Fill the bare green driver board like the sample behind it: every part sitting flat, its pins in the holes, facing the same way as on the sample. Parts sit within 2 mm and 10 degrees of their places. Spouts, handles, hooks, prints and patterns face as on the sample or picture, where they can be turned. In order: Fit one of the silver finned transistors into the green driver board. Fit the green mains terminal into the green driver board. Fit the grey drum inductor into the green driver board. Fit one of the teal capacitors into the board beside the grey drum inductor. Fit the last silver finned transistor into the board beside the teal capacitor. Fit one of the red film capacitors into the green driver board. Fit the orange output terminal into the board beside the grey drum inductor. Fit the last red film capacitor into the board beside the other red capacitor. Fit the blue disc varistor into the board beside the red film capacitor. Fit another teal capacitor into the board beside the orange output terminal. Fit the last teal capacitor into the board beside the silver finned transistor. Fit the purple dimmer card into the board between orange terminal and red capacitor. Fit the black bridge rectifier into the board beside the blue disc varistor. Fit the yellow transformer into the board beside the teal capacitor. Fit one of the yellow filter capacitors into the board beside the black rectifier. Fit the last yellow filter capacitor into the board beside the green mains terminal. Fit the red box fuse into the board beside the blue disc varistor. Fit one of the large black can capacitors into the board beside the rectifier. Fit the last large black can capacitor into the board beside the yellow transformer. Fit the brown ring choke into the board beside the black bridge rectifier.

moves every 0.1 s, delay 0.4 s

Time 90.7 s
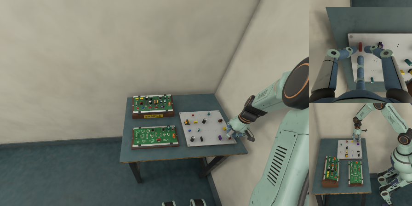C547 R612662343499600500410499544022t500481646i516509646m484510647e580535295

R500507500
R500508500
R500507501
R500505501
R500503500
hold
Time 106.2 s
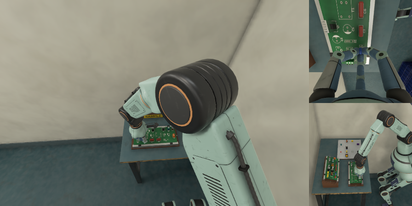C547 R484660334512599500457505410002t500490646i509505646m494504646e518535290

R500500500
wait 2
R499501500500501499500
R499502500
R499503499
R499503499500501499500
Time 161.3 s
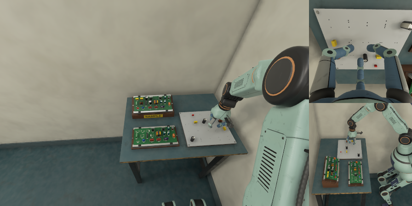C547 R591653355499600499410500543037t500473647i523513647m477513646e569532295

R508513501
R503506501
R500502500
hold
hold
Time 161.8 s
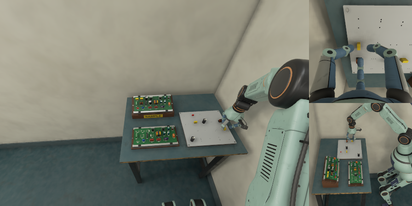C547 R611660357499600500410499544037t500473647i523513647m477513646e579540300

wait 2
Rt500505500i495498500m508496501
hold
Rt500505500i495497500m504498500
Rt500505500i495497500m503498499
Rt500502499i497498499m504497498
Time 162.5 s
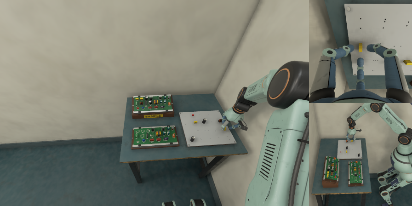C547 R611662357499600500410499544037t500473647i523513647m477513646e580541301

Rt500505498i493496497m509495497
Rt500501499i498499499m501499499
Rt500504499i495497498m503498498
Rt500500502i502501502m496502502
Rt500500501i499499500m501499500
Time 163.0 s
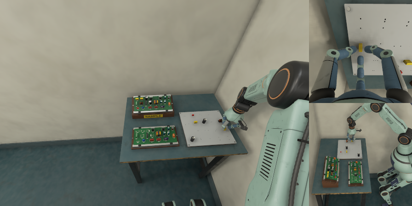C547 R611662357499600500410499544023t500480647i517510647m484510646e580541301

Rt500503499i495497498m505497498
Rt500499500i502501501m498501501
hold
hold
hold
hold
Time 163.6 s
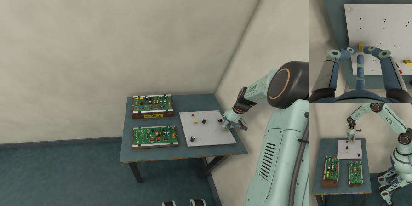C547 R611662357499600500410499544013t500484646i512507645m488506645e580541301

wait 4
R500502500
R500505500
R500507500
R500508500
R500508500
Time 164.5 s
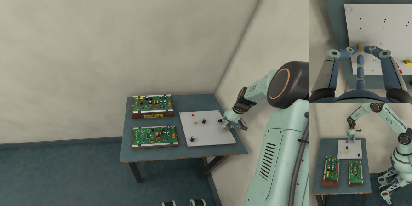C547 R611662357499600500410499544019t500482646i515509647m485508646e580541301

R500506500
R500503500500499500500
hold
hold
Rt500504500i496497500m504498500
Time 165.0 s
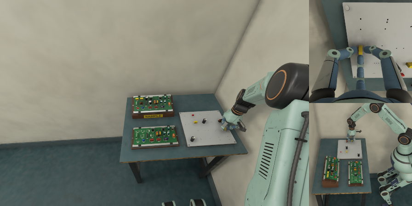C547 R611666357499600500410499544019t500482646i515509647m485508646e581543302

hold
Rt500505500i495497500m504498500
Rt500504500i495497500m504498500
Rt500501500i497499499m502499499
Rt500504498i494496496m506497497
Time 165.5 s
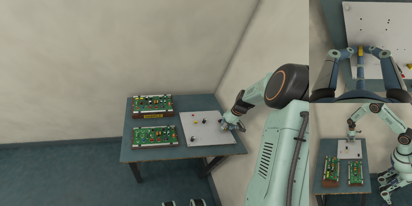C547 R611666357499600500410499543016t500484646i514508647m486508647e581544302

Rt500507496i490494493m510494494
hold
Rt500507496
hold
Ri491494495
Rt500507496
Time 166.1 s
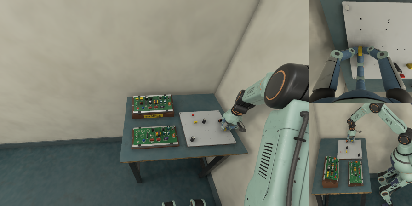C547 R611666357499600500410499543009t500487647i510506647m490506646e581544302

R500499500t500508496i491493494
R500498500
R500495500
R498487500
R495480500500499500500
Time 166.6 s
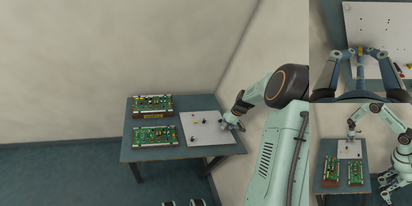C547 R611666357499600500410499543008t500487646i510506646m490505646e581544302

R486474499500495500500i492492495
R476471499499492500500
R464475498499488500500
R455481498500484500500
R448489497499481500500
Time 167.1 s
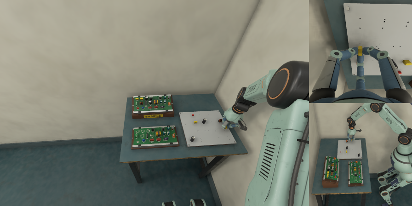C547 R610661357499600500409499542008t500487646i510506646m490505646e579540300

R444496497499480500500
R443499498499480500500
R443500497499481501500
R444500497500481501500
R444500497500481500500
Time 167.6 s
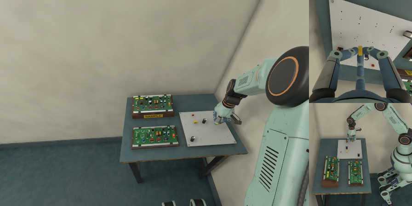C547 R593650356500600500402500522008t500487646i510506646m491505646e567530294

R443500497499480500500
R444500497499480501500
R444500498500480501500
R443500498500481500500
R443500497500481500500
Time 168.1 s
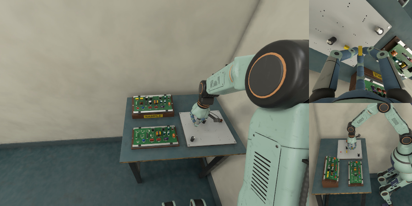C547 R558649354501600499402501481008t500487646i510506646m491505646e554527291

R443500497500480500500i492491494
R444500497500480500500
R444500497499481501500
R445502498499481501500
R446505498500481500500
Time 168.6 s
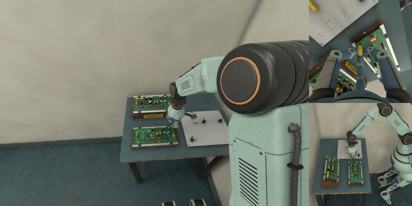C547 R527649353502600499416501446008t500487646i510506646m491505646e542528291

R451511498500483500500
R459518497500486501500
R472521498500490501500
R483519499500494501500
R492512500
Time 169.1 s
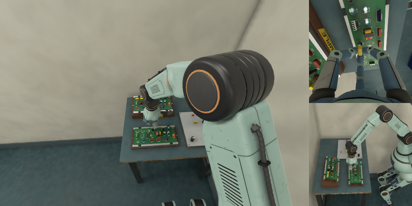C547 R496650351504600499442501419008t500487646i510505646m491505646e528533293

R497506500501499500500
hold
hold
hold
Rt500509496m506496496
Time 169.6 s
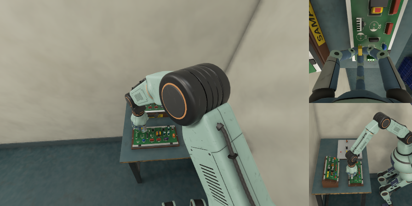C547 R482659350503600499456501410008t500487646i510505646m491505646e519541297

hold
hold
hold
R500501500500501501500
R500502500499502502500
R500503500499502503500
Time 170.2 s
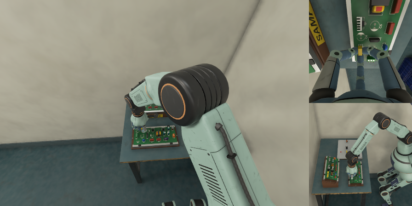C547 R482660350504600500457502410008t500487646i510505646m491505645e519541297

R499503500500501502500
R499503499
R499504499
R499504500
R500503500
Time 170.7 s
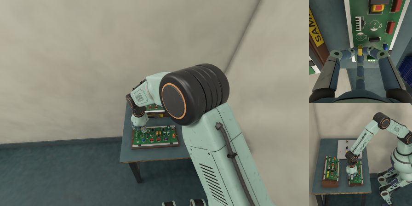C547 R482661350501600499455500411008t500487646i510505646m491505645e519541297

R500502500
hold
R500501500t500509495m505496497
hold
hold
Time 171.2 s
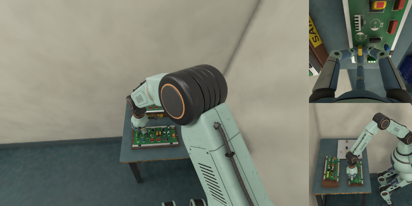C547 R481662350500600500454500411008t500487646i510505646m491505645e519542298

Rt500507497i494493496m504497498
Rt500502499i498498499m501499499
Rt500499500i501501500m499501500
Rt500497500i503502500m497502500
Rt500496500i504502500m497502500
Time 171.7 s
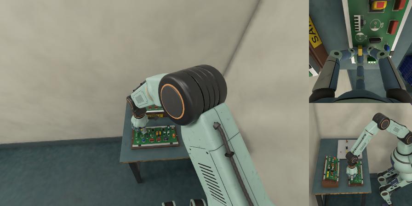C547 R481663350500600500454500411008t500487646i510505646m490505645e519542298

hold
Rt500499500i503502500m497502500
Rt500499500
Ri502501500m497502501
R500497500
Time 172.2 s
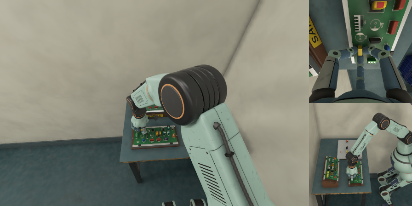C547 R481663350500600500454500411014t500484646i513507646m488506645e519542298

R501494500
R503487501i500501500
R506481502
R516482503
R529487506
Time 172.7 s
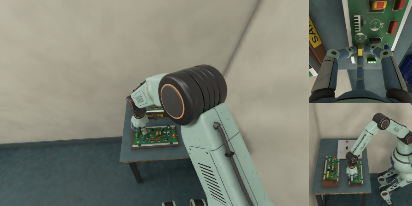C547 R481662350500600500454500411021t500482646i516509646m484509646e519542298

R542493509
R551497511
R556500511500499500500
R558500512
R559500512
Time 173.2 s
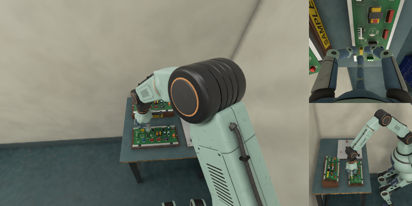C547 R488655352500600500454500411021t500482646i516510646m484509646e525537295

R559500512
R559500512
R558500512500499499500
R558501512
R558502513
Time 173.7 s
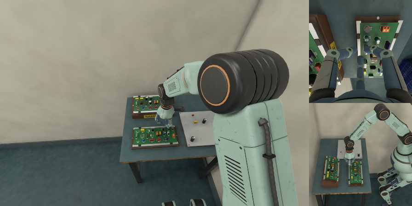C547 R519654358500600500455499411021t500482646i516510646m484509646e538533296

R552505511
R545510509
R533516507500499500500
R521518505
R510513502
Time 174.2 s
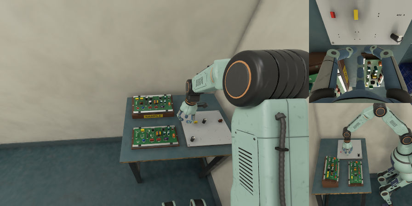C547 R551654365500600500456500410021t500482646i516510646m484509646e552534299

R503507500
R500502500
hold
hold
R500500500
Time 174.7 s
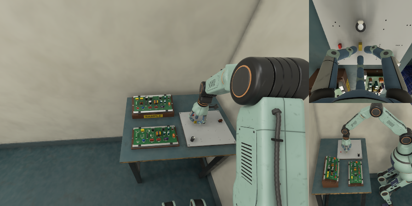C547 R567662368499600499457499410021t500482646i516510646m484509646e559540305

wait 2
R500502500
R500505500
R500507500
R500508500
R500507500
R500505500
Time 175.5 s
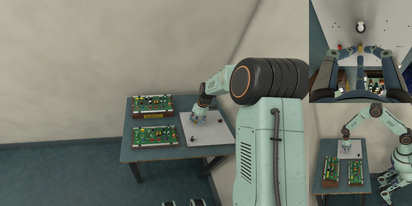C547 R567663368500600500457500410021t500482646i516510646m484509646e559541305

R500503500
hold
hold
hold
Rt500504500i497498500m504498500
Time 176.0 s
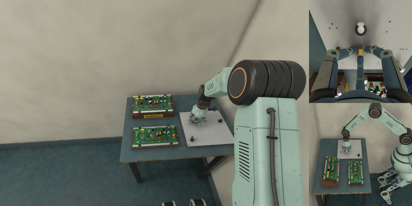C547 R567666368500600500457500410021t500482646i516510646m484509646e559543307

hold
Ri496498500m504498500
Rt500504500i496498500m504498500
Ri496498500m504498500
Rt500504500i496497500m505498500
Rt500501499i497498498m503498498
Rt500504498i494496496m507496496
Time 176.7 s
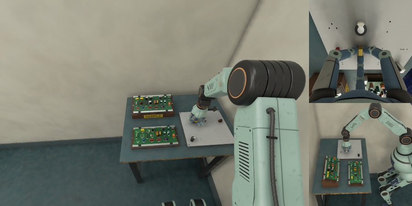C547 R567666368500600500457500410014t500485646i513508646m487507647e559543307

Rt500507496i490493493m510494493
Rt500508496
hold
Ri492494495m508496496
hold
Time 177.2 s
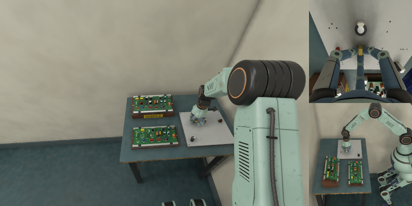C547 R567666368500600500457500410009t500487646i511507646m490505646e559543307

hold
hold
hold
R500499500
R500496500
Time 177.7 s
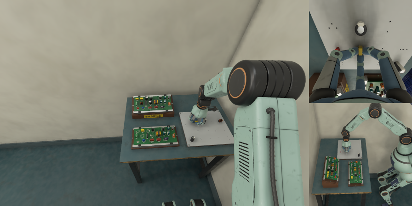C547 R567666368500600500457500410007t500487646i510506646m491505645e559543307

R499490500
R497482499
R490476498
R479472496t500508496i493493495m507496496
R466474494500500499500
R455482491
R447490490
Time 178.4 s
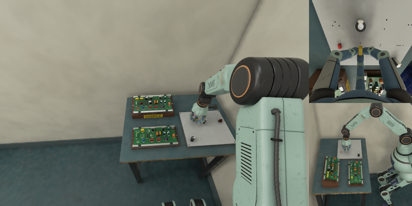C547 R566661368500600500457500410007t500487646i510506646m491505646e559540305

R443496489
R443499489500500500500
R442500489
R442500489500500500500
R442500489
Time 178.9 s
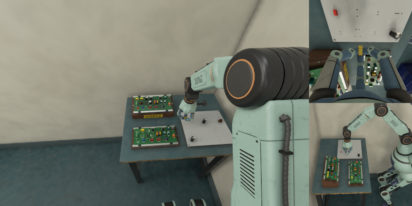C547 R544650364501600500457501410007t500488646i510506646m491505645e550532297

R442500489500500500500
R442500488
R443500489499500499500
R444501489i493492495m506495496
R448506490500500500500
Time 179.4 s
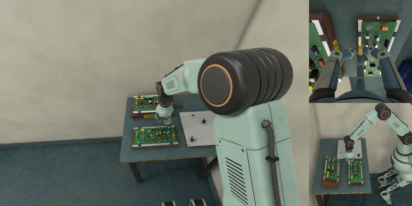C547 R512650357502600500457501410007t500488646i510506646m491505645e537532295

R456511491
R469516494
R481519497
R490517498
R497510499
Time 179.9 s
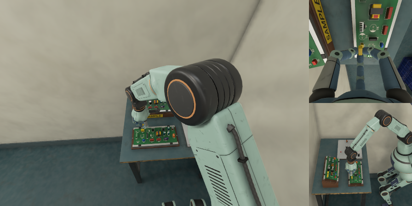C547 R481652351504600500457502410007t500487646i510506646m491504645e522537295

R500504500
Rt500509495m506496497
hold
hold
hold
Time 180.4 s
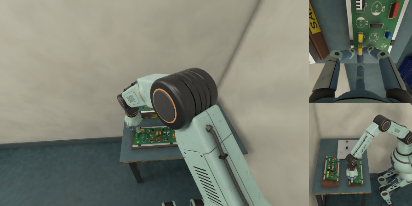C547 R474660350504600500457501410007t500487646i510506646m491504645e515543297

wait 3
R500502500
R500503500501500500500
R500503500
R499503499501500501500m505496497
R498503499
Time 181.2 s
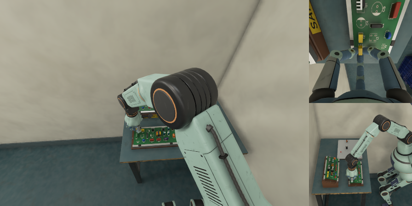C547 R474660350503600500457501410007t500488646i510506646m491504646e515543297

R498503500
R500503500
R501503500
R501503500
R500502500t500508496i495493496m503498498
